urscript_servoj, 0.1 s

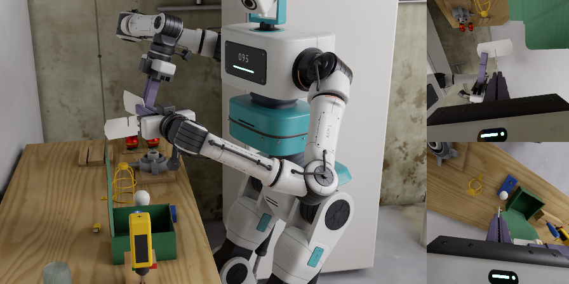R joints 105 28 -83 117 -92 97 90, 427 -78 295, 33 -2 -94, 4 100 -1, 2. L joints 38 34 -28 98 124 -63 -61, 471 19 349, 0 -100 0, 100 0 0, 2. Torso joints 323. Base. Camera 1025 1291 744, -49 -81 -33, -86 52 -1
servoj([1.8255, 0.4956, -1.4550, 2.0396, -1.6058, 1.6904, 1.5707]) # right
rq_move(251) # right
servoj([0.6691, 0.5878, -0.4880, 1.7097, 2.1683, -1.0920, -1.0664]) # left
rq_move(251) # left
set_torso([0.323])
set_base([0.000, 0.000, 0.0000])

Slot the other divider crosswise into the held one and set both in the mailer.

servoj([1.8245, 0.4832, -1.4475, 2.0362, -1.6092, 1.6804, 1.5478]) # right
rq_move(255) # right
servoj([0.6805, 0.5319, -0.5364, 1.7227, 2.1025, -1.0308, -1.0388]) # left
rq_move(255) # left
set_base([0.000, 0.000, 0.0001])
